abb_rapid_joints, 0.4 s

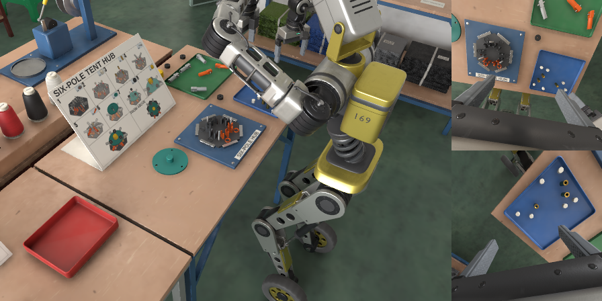R joints 96 76 -88 133 -84 95 -92, 311 -275 170, 0 0 -100, 50 87 0, 110. L joints 116 5 -93 82 -64 93 -103, 401 -47 292, 0 0 -100, 0 -100 0, 110. Torso joints 389. Base. Camera -164 1010 997, 35 -61 -71, -85 -53 4
T_ROB_R: MoveAbsJ [95.5,76.1,-87.6,133.3,-83.6,94.8,-92.4], vmax, fine, tool0;
T_ROB_R: g_MoveTo 110.0;
T_ROB_L: MoveAbsJ [116.5,5.0,-92.8,81.6,-63.8,93.3,-103.3], vmax, fine, tool0;
T_ROB_L: g_MoveTo 110.0;
Set_torso [389.3];
Set_base [0.0,0.0,0.0];

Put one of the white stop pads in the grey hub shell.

T_ROB_R: MoveAbsJ [95.5,76.5,-87.5,133.6,-83.6,94.7,-92.6], vmax, fine, tool0;
T_ROB_L: MoveAbsJ [116.5,4.6,-92.8,81.3,-63.8,93.4,-103.2], vmax, fine, tool0;
Set_base [1.8,0.0,3.2];
